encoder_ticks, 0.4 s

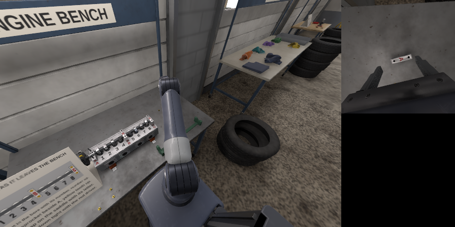R joints 33 70 41 -11 59 47, 611 -397 98, 7 -24 -97, -96 -27 0, 88. Torso joints 574. Base. Head -40 48. Camera 2 101 778, 51 -43 -74, -65 -76 0
2419,2843,2512,1919,2717,2580,88,574,0,0,2048,1589,2594

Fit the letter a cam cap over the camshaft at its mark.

2418,2879,2516,1912,2674,2593,88,574,0,0,2048,1591,2594
